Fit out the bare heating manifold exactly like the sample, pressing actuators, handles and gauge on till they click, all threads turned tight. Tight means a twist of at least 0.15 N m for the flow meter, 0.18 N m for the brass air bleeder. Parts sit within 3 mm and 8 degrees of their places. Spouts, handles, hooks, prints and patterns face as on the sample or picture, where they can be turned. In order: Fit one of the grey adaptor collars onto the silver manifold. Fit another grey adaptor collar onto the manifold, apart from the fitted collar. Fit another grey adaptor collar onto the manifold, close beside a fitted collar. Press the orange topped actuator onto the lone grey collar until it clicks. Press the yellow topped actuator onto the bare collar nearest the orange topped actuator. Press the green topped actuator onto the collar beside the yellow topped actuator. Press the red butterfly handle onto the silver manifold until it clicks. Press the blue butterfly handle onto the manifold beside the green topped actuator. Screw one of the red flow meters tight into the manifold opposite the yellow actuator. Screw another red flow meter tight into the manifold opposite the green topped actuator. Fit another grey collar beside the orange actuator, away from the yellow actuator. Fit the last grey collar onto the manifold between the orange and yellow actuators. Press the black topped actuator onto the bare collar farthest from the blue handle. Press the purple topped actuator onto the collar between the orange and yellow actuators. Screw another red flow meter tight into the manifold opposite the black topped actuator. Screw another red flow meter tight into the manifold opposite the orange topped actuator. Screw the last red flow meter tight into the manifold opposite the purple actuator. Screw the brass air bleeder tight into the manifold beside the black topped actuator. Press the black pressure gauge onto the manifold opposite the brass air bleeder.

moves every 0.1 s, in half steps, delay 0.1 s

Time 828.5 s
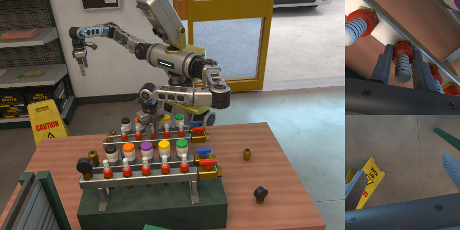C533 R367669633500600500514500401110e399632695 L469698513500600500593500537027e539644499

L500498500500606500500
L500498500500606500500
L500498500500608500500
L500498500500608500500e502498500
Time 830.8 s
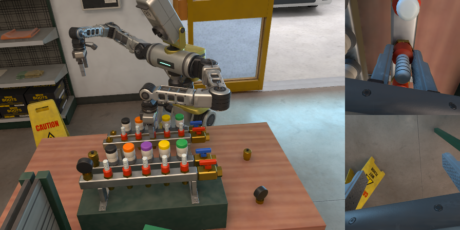C533 R367669633500600500514500401110e399632695 L469697513500600500489500401037e539645499

hold
L500502500502478498500
L502502500502436500500
L500502500500406500500
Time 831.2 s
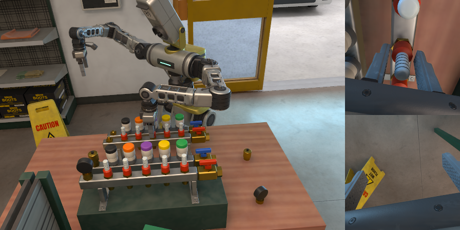C533 R367670633500600500514500401110e399632695 L469697513500600500502500400036e539645499

L500502500500398500500e502494500
L500502502500398500500
L500500500500396500500
L500502500500396500500
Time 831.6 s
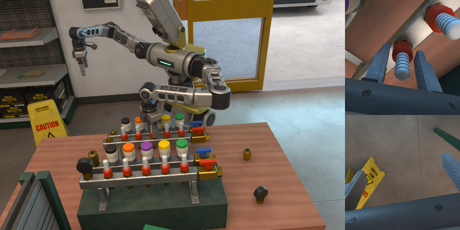C533 R367670633500600500514500401110e398631696 L469697513500600500570500428036e539645499

L500500500500396500500e500492502
L500500500500396500500
L500498500500396500500
L500498500500398500500
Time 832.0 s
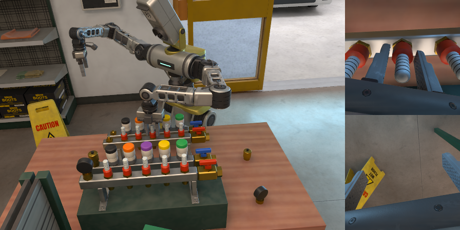C533 R367670633500600500514500401110e399632695 L469697513500600500600500498036e539644499

L500502500500398500500
L500502500500396500500
L500502500500396500500
L500500500500396500500e502490500
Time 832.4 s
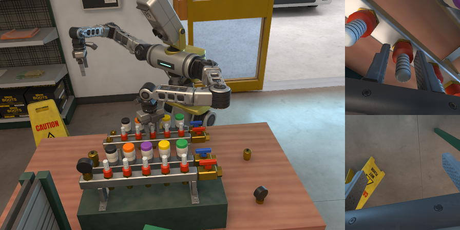C533 R367669633500600500514500401110e399632695 L469697513500600500574500568036e539644499

L500500500500396500500
L500500500500396500500
L500504500500396500500
L500500500500396500500
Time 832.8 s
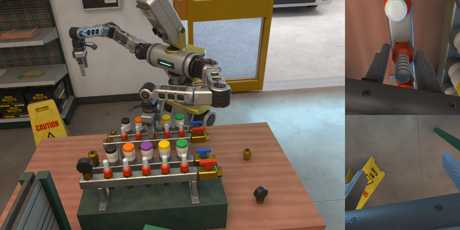C533 R367670633500600500514500401110e399632695 L469698513500600500505500600036e539643499

L500500500500398500500
L500500500500398500500e500494500
L500502500500396500500
L500500500500396500500
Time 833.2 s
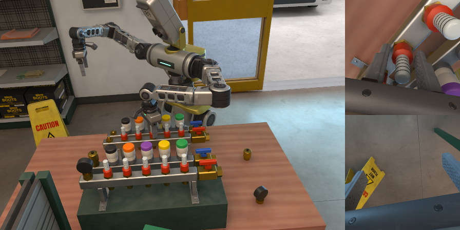C533 R367669633500600500514500401110e398632696 L469698513500600500435500576036e539642499

L500502500500396500500
L500500500500396500500e498490502
L500500500500396500500
L500500500500420500500
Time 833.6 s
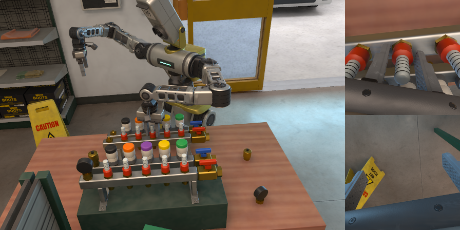C533 R367670633500600500514500401110e399632695 L469698513500600500400500508036e540641499

L500500500500460498500
hold
L500500500500500500500
L500500500500502500464
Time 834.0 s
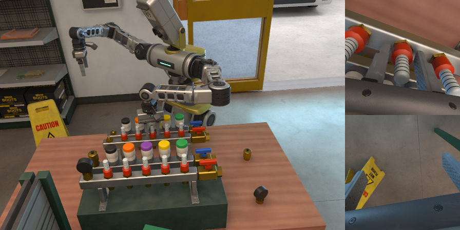C533 R367669633500600500514500401110e399632695 L469698513500600500402500481036e539641499

hold
L500500500500500500500
L500500500
hold
hold
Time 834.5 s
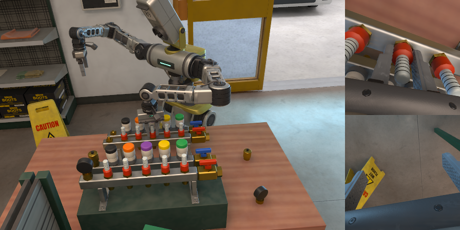C533 R367669633500600500514500401110e399632695 L469698513500600500402500481027e539641499

hold
hold
L500504500
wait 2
L500504500500542500500
L500504500500586500500
L500504500500604500500
L500504500500606500500
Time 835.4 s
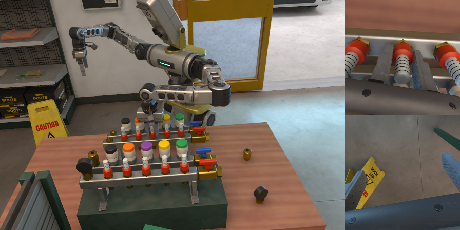C533 R367670633500600500514500401110e399632695 L469698513500600500404500527028e539642499

L500502502500612500500e498498500
L500502502500614500500
L500502502500612500500
L500502500500610500500
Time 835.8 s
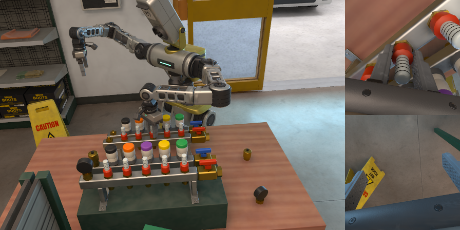C533 R367670633500600500514500401110e399632695 L469698513500600500449500586028e540642499

L500502500500614500500
L502502500500614500500
L502502500500612500500e502500500
L502500500500612500500
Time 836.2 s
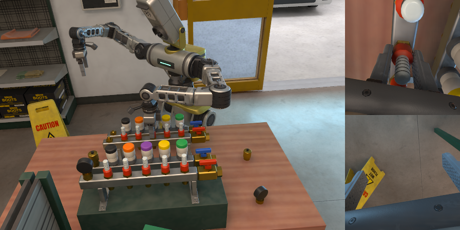C533 R367669633500600500514500401110e399632695 L469698513500600500524500597028e540643499

L500500500500612500500
L498500500500614500500
L498500500500612500500
L498500500500610500500e498498500
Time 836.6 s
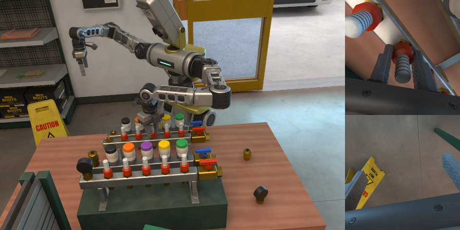C533 R367669633500600500514500401110e398632695 L469698513500600501585500553028e540644499

L500500500500612500500
L500500498500612500500
L500500498500614500500
L500500500498612500500
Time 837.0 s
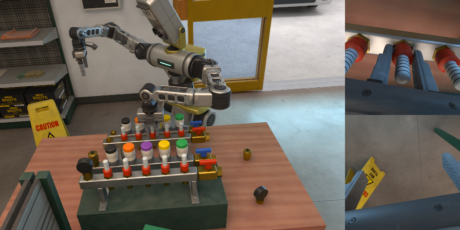C533 R367669633500600500514500401110e399632695 L469698513500600501598500478028e539645499

L500498500500612500500e500496500
L500498502500614500500
L500498500500612500500
L500498500500610500500
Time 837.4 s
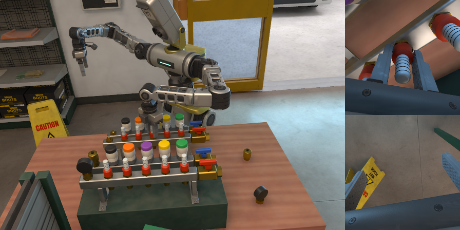C533 R367669633500600500514500401110e399632695 L469698513500600500547500412028e539645499

L500498500500612500500
L502498500500606500500
L502498500500570500500
L500498500500530500500
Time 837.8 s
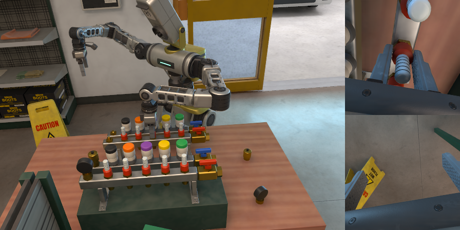C533 R367669633500600500514500401110e399632695 L469698513500600500493500400028e539646499

hold
hold
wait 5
L500498500500504500510
hold
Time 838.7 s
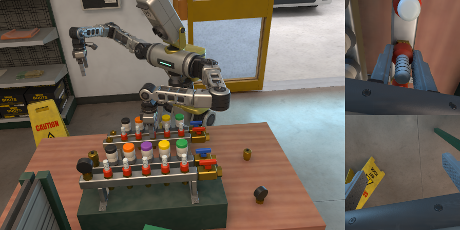C533 R367669633500600500514500401110e399632695 L469698513500600500490500400033e539646499

hold
hold
hold
hold
hold
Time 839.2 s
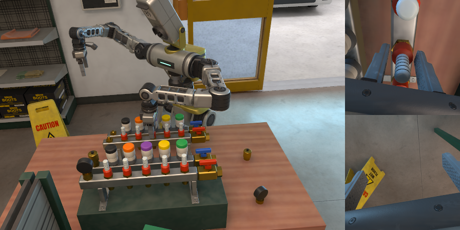C533 R367669633500600500514500401110e399632695 L469698513500600500489500401037e539646499

hold
L500502500
hold
L500502500
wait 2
L500500500500454500500e504494500
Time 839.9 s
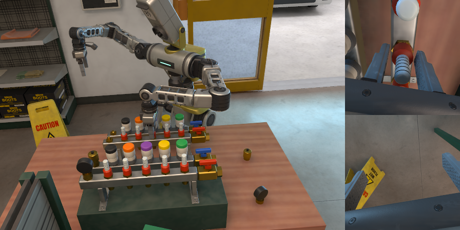C533 R367669633500600500514500401110e399632695 L469698513500600500489500401037e539646499

L500500500500408500500
L500500500500390500500
L500500500500388500500e504496500
L500500500500388500500
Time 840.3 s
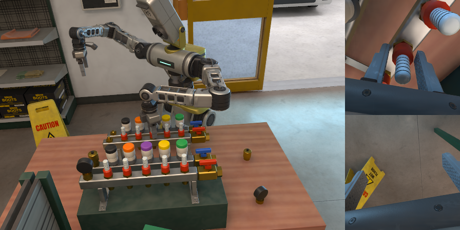C533 R367669633500600500514500401110e398632696 L469698513500600500559500419037e539645499

L500500500500388500500
L500500500500388500500
L500500500500388500500e500490502
L500500500500388500500
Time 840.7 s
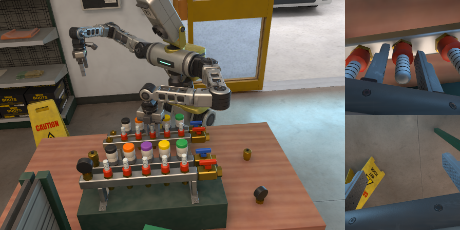C533 R367670633500600500514500401110e398632695 L469698513500600500599500490037e540644499

L500494500500396500500
L500476500500434500500
L500456500500476500517
L500428500500496500500
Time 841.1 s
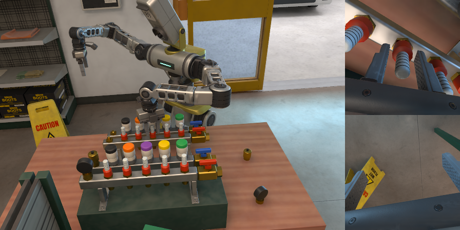C533 R367669633500600500514500401110e399632695 L469691513500600500592500539054e540642499

L504408500
L518414498500504500500
L538436498500506500500
L570466492500506500500
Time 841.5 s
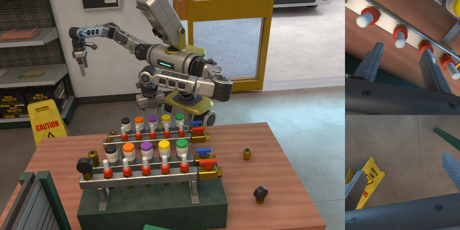C533 R367670633500600500514500401110e399632695 L473676513500600500593500537054e543636500

L597492489500508500500e594508513
L609510487500508500500e613516523
L611520489502510498500
L609526489502510498500
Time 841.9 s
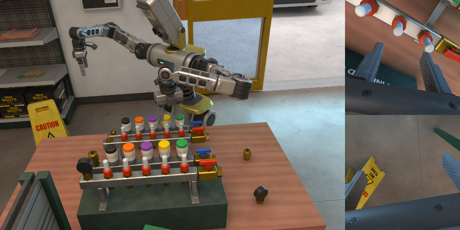C533 R367670633500600500514500401110e398632695 L495677511499600500595501531054e565639505

L609528489500510500500
L609530487500510500500
L609530487500508498500
L607530487500508498500
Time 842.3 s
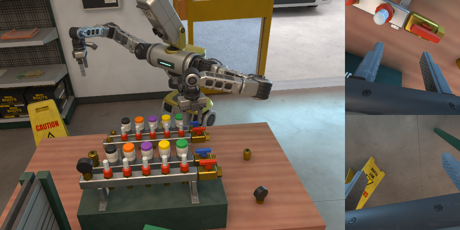C533 R367669633500600500514500401110e398632695 L519683508499600500597501524054e588647520

L608530489500510498500
L609530489500510498500
L609530489500510500500
L607532487500510500500e548504601
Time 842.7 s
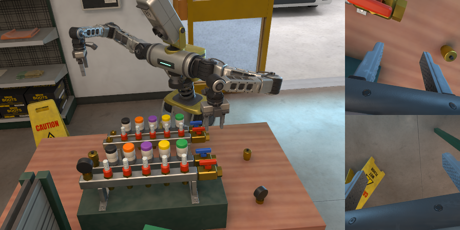C533 R367669633500600500514500401110e398632695 L542690506499600500598501517054e603653541

L605536488500510498500e540488598
L603542488500510498500e526490586
L599550488500508498500e519498574
L583558490500508500500e511504557
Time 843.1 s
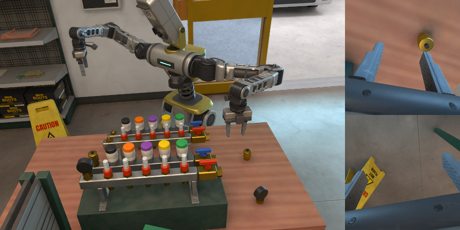C533 R367670633500600500514500401110e398632695 L567701504500600500599500510054e609651560

L564560493500508500500e507508541
L538552496
L516538498500502498500
L504520500
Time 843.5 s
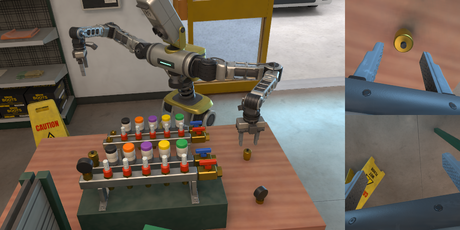C533 R367669633500600500514500401110e398632695 L574710503500600501600500507054e610652566

hold
L500500500
hold
L500502500
L500512500
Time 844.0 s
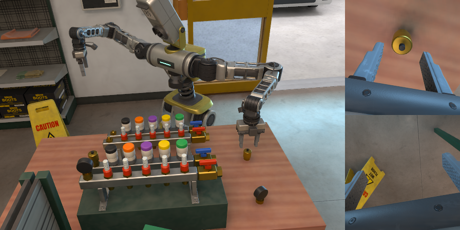C533 R367669633500600500514500401110e398632695 L574711503500600500600500507054e610652566

L500526500
L500538498
L498542500e500508496
L498536500498500500500
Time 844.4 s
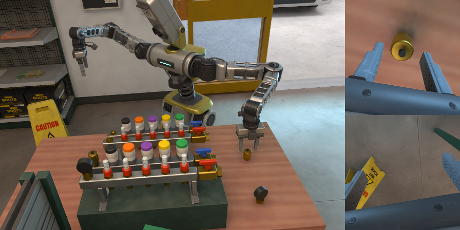C533 R367670633500600500514500401110e398632695 L574718503500600501600500507054e610653565

L500526500
L502516500
L500508500500500500460
L500502500500500500460
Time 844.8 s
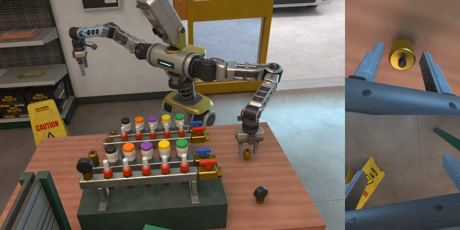C533 R367669633500600500514500401110e398632695 L574722503500600500600500507034e610653565

L500502500500500500466
hold
hold
L500482500500498500500
L498458500500494500500
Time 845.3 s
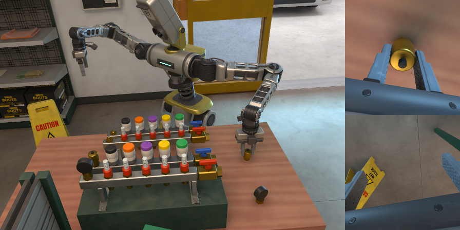C533 R367670633500600500514500401110e398632695 L574721503500600500600500508033e610653565

L494426503500486500500e501498508
L488404503500480500500e500498502
L478396505500476500500e499496490
L467398508502476500500
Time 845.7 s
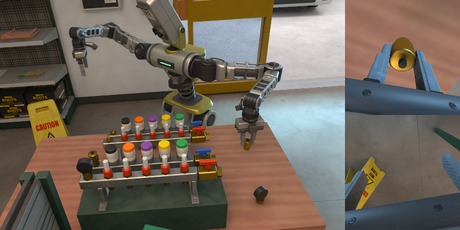C533 R367670633500600500514500401110e398632695 L572702504500600499598500521033e610652565

Re500498500 L451404510500474500500e496468468
L437414513500472500500e494448464
L421430517502472500500e488440453
L410444521502474502500e481452442
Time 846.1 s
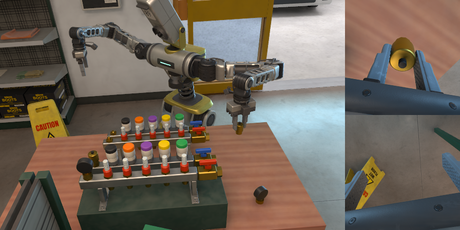C533 R367669633500600500514500401110e398632695 L558684507501600500592500540033e608642557

L400462522500472502500e474470429
L396476522500470500500
L394484524500470500500
L394488522500470502500
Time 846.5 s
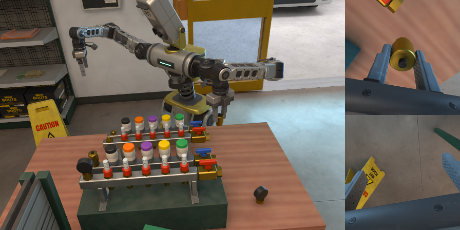C533 R367669633500600500514500401110e398632695 L536677511501600500581499558033e601640538

L394490524500470502500
L392490525500468502500
L392490523500468500500e374544390
Re502492500 L392488523500468500500e371520412
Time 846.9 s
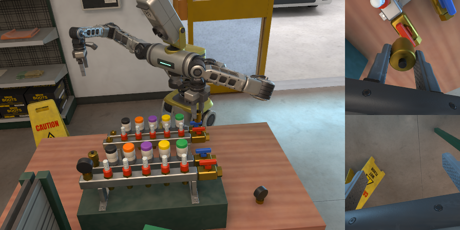C533 R367669633500600500514500401110e398632695 L513675516500600500566500575033e579650512

L392488525500468500500e377490434
Re502498500 L392488527500470502500e386472453
L392488525500470502500e394454470
L394490524500468500500e397444482
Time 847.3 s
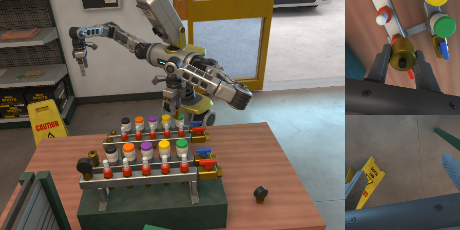C533 R367670633500600500514500401110e399632695 L490673521501600500547500588033e553645501

L394488524500468502500e403438493
L392488525498470502500e403442501
L392490523500470502500e398460508
L392490523500470502500e397474514
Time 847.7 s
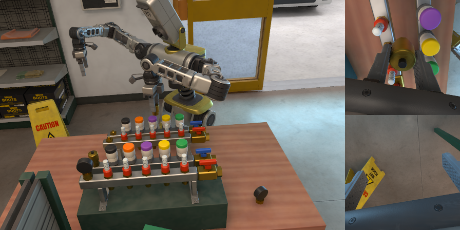C533 R367669633500600500514500401110e399632695 L467670526501600500526500597033e531633500

L392490525500470502500e398480522
L392490525500470502500
L392496525500472502500
L394508522500472502500
